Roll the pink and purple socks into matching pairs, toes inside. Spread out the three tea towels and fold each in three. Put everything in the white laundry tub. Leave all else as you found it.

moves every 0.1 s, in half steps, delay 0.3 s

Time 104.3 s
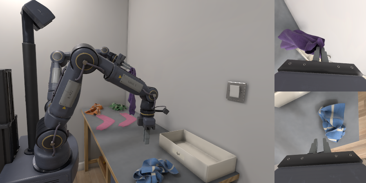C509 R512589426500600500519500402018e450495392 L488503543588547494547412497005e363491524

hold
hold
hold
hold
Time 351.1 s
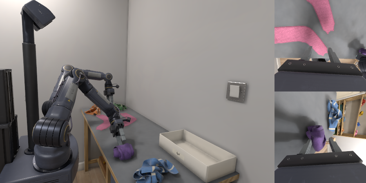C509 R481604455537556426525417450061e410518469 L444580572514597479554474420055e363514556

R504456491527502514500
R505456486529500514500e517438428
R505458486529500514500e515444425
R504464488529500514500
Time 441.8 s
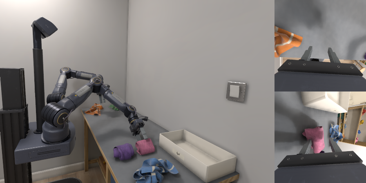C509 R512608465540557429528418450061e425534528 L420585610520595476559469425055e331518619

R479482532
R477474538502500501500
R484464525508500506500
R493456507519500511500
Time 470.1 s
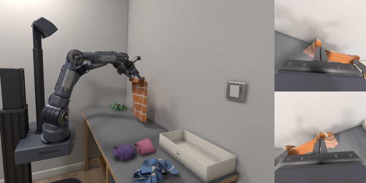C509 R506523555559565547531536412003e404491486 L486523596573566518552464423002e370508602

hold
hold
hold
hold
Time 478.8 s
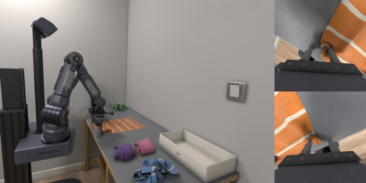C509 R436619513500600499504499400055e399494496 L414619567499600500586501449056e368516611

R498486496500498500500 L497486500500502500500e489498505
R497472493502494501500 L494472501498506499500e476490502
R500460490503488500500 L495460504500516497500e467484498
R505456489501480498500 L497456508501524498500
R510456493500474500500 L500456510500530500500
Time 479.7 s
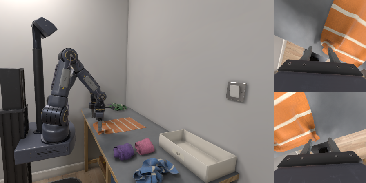C509 R438607511500600501524501403055e395489484 L413607570500600500572500430055e358511611

R535482510500472500500 L526482519500532500500e508518516
R529490508500478500500 L523490516500526500500e513520517
R521496508498484499500 L517496510500518500500
R510498503 L509498504
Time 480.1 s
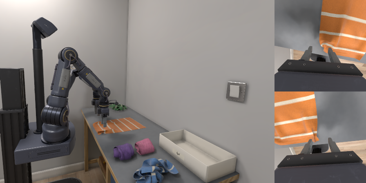C509 R445602513500600501545501411055e398489482 L418602574500600499552499415055e357513613

R503498500500498500500
hold
R498500499
R497500500501500498485 L498500496501500498484
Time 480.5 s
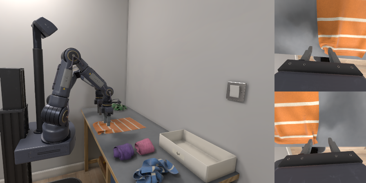C509 R448601514500600500552500415055e400489483 L421601576500600499545499411055e359515614

R486504505500502500500 L493502485503496500500
R475508511500504500500 L486506472502492501500
R465516517500506500500 L481514462500488500500
R460524518501508498500 L478522455500486500500
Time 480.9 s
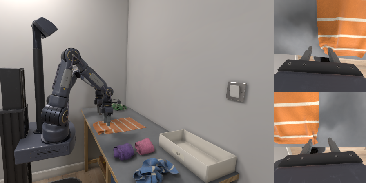C509 R447602515500600500551500414055e399489483 L420602573500600500547500412055e359515614

R462530515501508498500 L480530459500484500500
R469534512500508500500 L485534467500484500500
R477540508 L488540476500486500500e530516502
R484544501 L492544484500490500500e531522505
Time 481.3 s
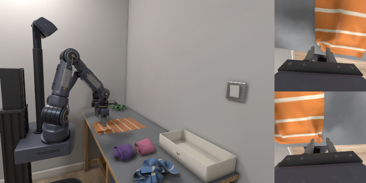C509 R440607518501600500547500412040e396490488 L416607566500600500555500416039e363513611

R491540499 L495540489500494500500e526520504
R494530498 L496530495e519514504
R496516499 L497516498501498498500
R498504499
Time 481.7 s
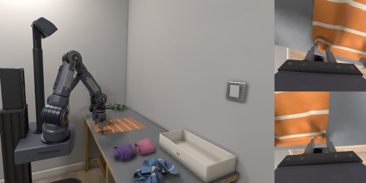C509 R436616519500600500545500411040e399493494 L415616562499600500561501421039e370517612

hold
hold
R498498499500502500460 L500498500500500500461
hold
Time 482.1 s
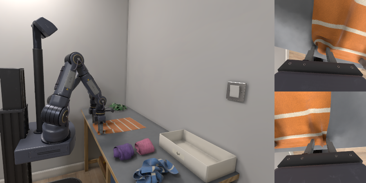C509 R436618519500600500545500411040e400494496 L414618562500600501562501422039e371518612

hold
L500498497
hold
hold
hold
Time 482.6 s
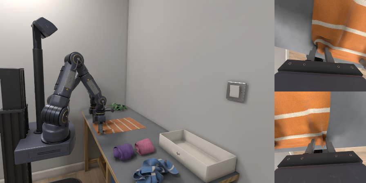C509 R436618520500600500544500410022e400494496 L414618562500600501562501422015e371518612

hold
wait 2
R500484497 L497486500500500500500
R502468497 L497470500
R501462496 L497464500
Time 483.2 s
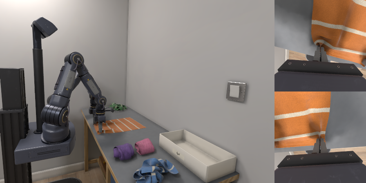C509 R436618520500600500544500410002e400494496 L414618562500600501562500422002e371518612

R501466496 L499468502499500502500
R500478497500500500500 L499478502
hold
hold
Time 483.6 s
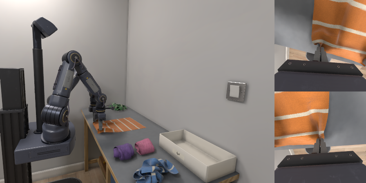C509 R436612519500600500544500410002e396491490 L414612562500600500562500421002e366514611

hold
hold
R505500486498500499540 L491498509503500500540
R509500477498500499540 L484498518503500500540
R510500473498500499540 L480500520502500501540e476500510
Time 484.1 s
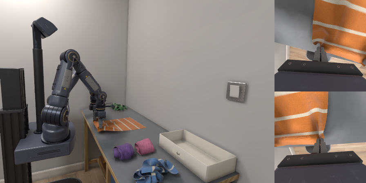C509 R436610520500600501545501410002e396491490 L414610562500600499562499421002e366514611

R512502474498500499540 L482502522502498501540
R508500481500500500540 L488500513500498500533
R506500485500500500540 L490498510
R501500491
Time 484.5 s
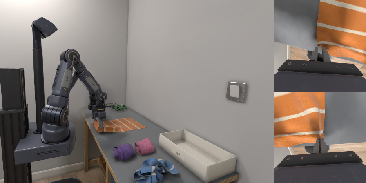C509 R438610516500600500545500411008e397490487 L412610565500600500562500421029e361513612

L497498500
hold
hold
hold
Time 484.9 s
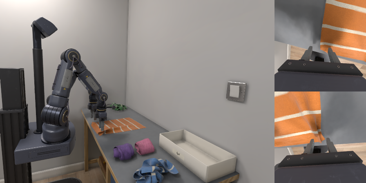C509 R439610513500600500545500411055e398490486 L410610567500600500562500422055e359513612

hold
R503494500500496500500 L502494501502506501500
R506486502500492500500 L506488502502514501500
R511478505500486500500 L511480505500520500500
R514474508500480500500 L516474509500526500500
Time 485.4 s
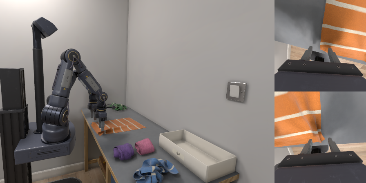C509 R439610513500600500546500411055e398490486 L410610568500600500561500421055e359513612

R517472510500476500500 L519470511500534500500
R519472508500474500500 L521472512501536498500
R519478508500472500500 L519478511501536498500e501514513
R519486511500472500500 L517484510500536500500
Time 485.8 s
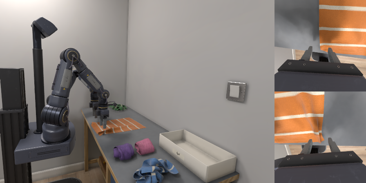C509 R442605515500600500558500418055e399489483 L414605570500600500544500410055e358513612

R521492512500470500500 L519492511500536500500
R520496510500468500500 L519496511500536500500
R519498508500466500500e515506511 L517498510500536500500
R520498510500464500500 L519500508500536500500
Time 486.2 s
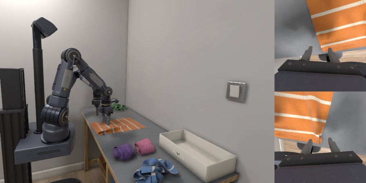C509 R448601518500600500576500435055e402489482 L419601573500600500514500401055e358516615

R519500511500464500500 L517500510501536498500
R522500511500464500500 L517498510501536498500e512524514
R522498511501462498500 L516498509500538500500
R520498510501464498500 L516500509500536500500
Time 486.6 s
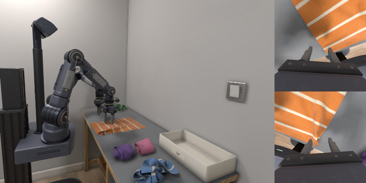C509 R452601520499600500589500455055e406491483 L423601575500600500490500400055e361520618

R520498510500466500500 L514498508500534500500
R519500508500470500500 L511498505502530501500
R513500507500478500500 L509498504501524498500
R508498503500486500500 L506498502501516498500
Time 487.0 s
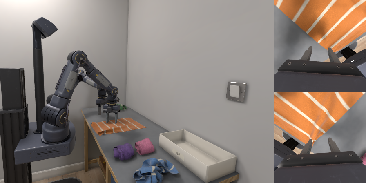C509 R456601523500600500598500481055e411492484 L426601577500600500463500407055e363524620

R503498502501492498500 L502498501
hold
R498500499500500500500
hold
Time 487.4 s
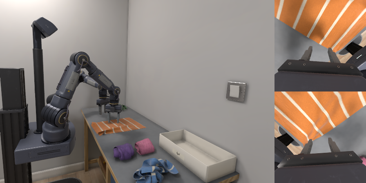C509 R459601524500600500600500494055e413493484 L428601578500600500452500412055e364525621

L498500499500502500500
R501500498500494500500 L501500498500506500500
R506502499500484500500 L502502497500512500500
R507508500500474500500 L506508495500520500500
R509514501500468500500 L506514495500528500500e516524509
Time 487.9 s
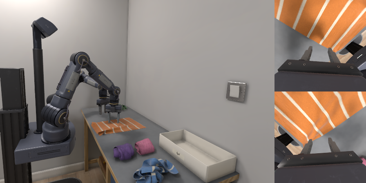C509 R459601524500600500600500495055e413493484 L428601578500600500450500413055e364526621

R510520500500464500500 L505520496500532500500e517530510
R507526500500462500500 L505526496500532500500
R504532501502462501500 L505532496500532500500
R504536501502462501500 L502536497500532500500
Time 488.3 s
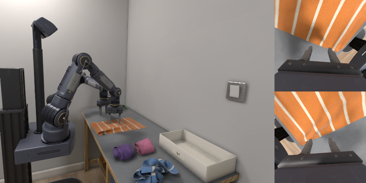C509 R461605525500600499598500519055e417495485 L429605577500600500434500425055e367530622

R501538498501468498500 L500538497500526500500
R500540497501474498500 L498540499500522500500
R498536499500484500500 L498536499500516500500e514532508
R498528499500492500500 L498528499500508500500
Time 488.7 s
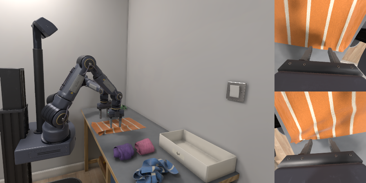C509 R462612525500600500590500544055e423498486 L430612577500600500419500441055e370535624

R498514499 L498514499
hold
hold
hold
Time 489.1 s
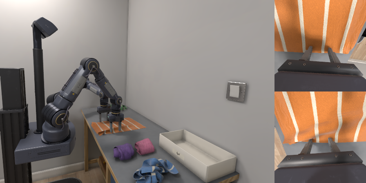C509 R462619525500600500585500552055e426501489 L430619577500600499415499448055e372540625

R498500499
R498502499 L500502497
R498504499 L500504497
R498504499 L498504499
R498504499 L498504499
hold
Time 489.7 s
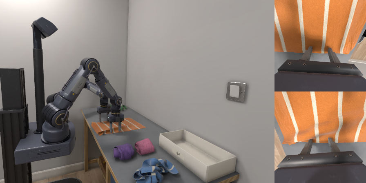C509 R462619525500600500586500552055e426501489 L430619577500600500415500448055e372540625

hold
R498502499500500500490 L498502499500500500490
R498504499500500500490 L498504499500500500490
R498504499500500500490 L498504499500500500490
R500504497500500500490
R500504497500500500490 L498504499500500500490
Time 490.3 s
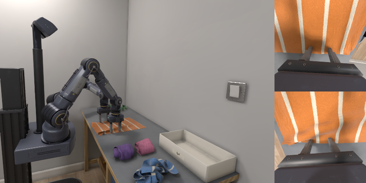C509 R462620525500600500586500552055e426501489 L430620577500600500415500448055e372540625

R500504497500500500490 L498504499500500500490
R498504499500500500490 L498504499500500500490
R498504499500500500490 L498504499500500500490
R498504499499500502490 L498504499500500500490
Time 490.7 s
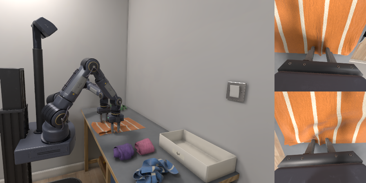C509 R462620525500600500585500552030e426501489 L430620577500600500414500448036e372540625

R500504497499500502490 L498504499500500500490
R500504497500500500492 L497504500500500500492
R497504498500500500495 L497504500500498500492
hold
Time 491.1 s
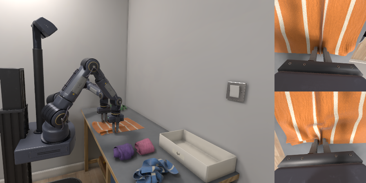C509 R462620525500600500585500552011e427501489 L430620577500600500414500448017e372540625

L498504499502500501495
hold
hold
hold
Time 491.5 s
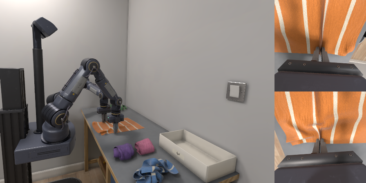C509 R462620525500600500585500552003e427501489 L430620577500600500415500448003e372540625

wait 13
R497506498
hold
R497504498
hold
hold
hold
hold
hold
hold
hold
hold
hold
hold
R497506498
hold
R497504498
L498506499
hold
L498504499
hold
hold
hold
hold
R497506498
hold
R497504498
hold
hold
hold
hold
hold
hold
R503500500 L502500501
R508494503 L506492505
R515482506 L513482509
R520472510 L516472512498500499500
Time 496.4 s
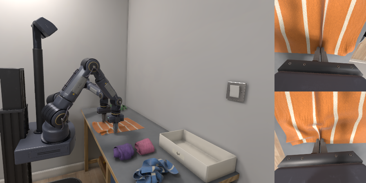C509 R462620525500600500585500552003e427501489 L430620577500600501415500448003e372540625

R523468512 L519468514
R528466513 L523466516
R528464513 L524464515
R528464513 L524464515
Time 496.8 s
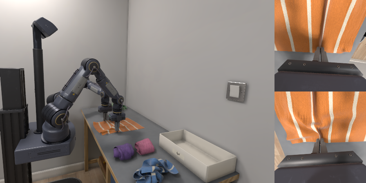C509 R466615527500600500585500552003e427501488 L433615579500600500415500448003e372538624

R528466516 L525466516e511500495
R528466516 L527466517
R527466514 L527466517
R527466514 L527466517
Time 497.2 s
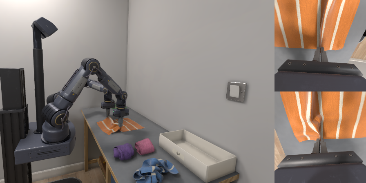C509 R472608530500600500585500552003e428501488 L439608583500600500415500448003e373536623

R528468516 L525468516
R529468514 L527466517
R529466514500500497500 L529464518
R531462515 L529462518
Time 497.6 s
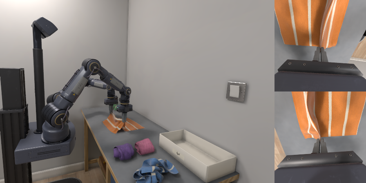C509 R479600534499600500585500552003e429502488 L445601587500600499415500448003e375535621

R531462515501500498500 L527462517501500498500e517500490
R531464515 L529464518e520502490
R530470517501500498500 L529470518501500498500e521502488
R528482516 L527482517e520504490
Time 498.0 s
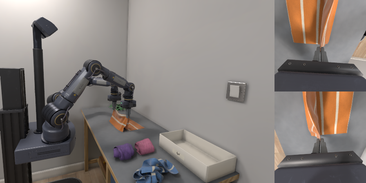C509 R486593537501600500585500552003e431504490 L452593591500600500415500448003e378534619

R527500514501500498500 L527500517502500497500e520510492
R527514514502500497500 L525516516e520516497
R525530513502500497500 L524528515502500497500
R524540515502500497500 L525538513502500497500
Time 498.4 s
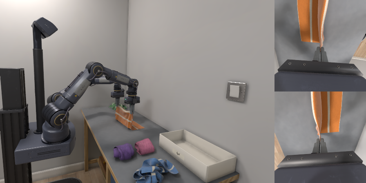C509 R492588541501600500585499552003e434508493 L458588596501600500415501448003e382535617

R522544514502500497500 L525544513502500497500
R524544515502500497500 L523544512502500497500
R523542512502500497500 L522540514502500497500
R523538512504500495500 L522538514502500497500
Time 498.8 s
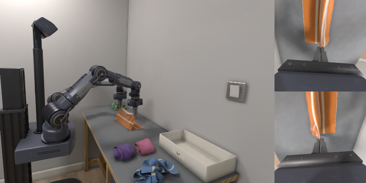C509 R498595544503600502585497552003e438514497 L464595599503600502415503448003e386539617

R521536512 L522536514504500495500e517530500
R521536512502500497500 L521536512
R522538511 L521538512
R522538511502500497500 L522538511501498496500
